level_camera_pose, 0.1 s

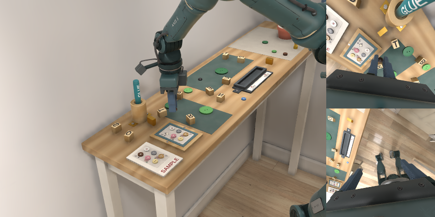R 527 330 1088, 0 100 0, 100 0 2, 110. L -4 565 914, 1 100 1, 15 -1 99, 15. Base. Camera 1508, -3 53 85, 100 6 0
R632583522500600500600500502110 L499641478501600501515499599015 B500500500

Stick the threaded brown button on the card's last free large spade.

L494643466501600501495499600010
